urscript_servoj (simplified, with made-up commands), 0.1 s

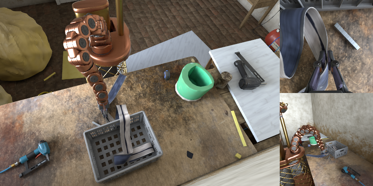R joints 8 14 18 32 52 -8 89, 532 -117 35, 31 -8 -95, 0 -100 8, 6. Torso joints 629. Camera 1072 -103 1236, -46 20 -87, 34 94 4
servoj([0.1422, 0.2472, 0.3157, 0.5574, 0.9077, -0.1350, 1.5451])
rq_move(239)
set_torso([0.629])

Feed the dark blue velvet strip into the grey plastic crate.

servoj([0.1418, 0.2473, 0.3153, 0.5573, 0.9086, -0.1350, 1.5450])
rq_move(255)
